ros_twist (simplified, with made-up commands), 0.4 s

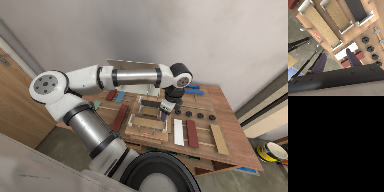R 534 2 186, -1 0 -100, 95 -30 -1, 63. Base. Camera 246 26 591, 66 22 -72, 32 -95 0

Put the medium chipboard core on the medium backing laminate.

twist: {linear: {x: 0.035, y: -0.261, z: -0.025}, angular: {x: -0.01, y: -0.01, z: -0.91}}
gripper: {position: 0.063}
cmd_vel: {linear: {x: 0.000, y: 0.000}, angular: {z: 0.000}}
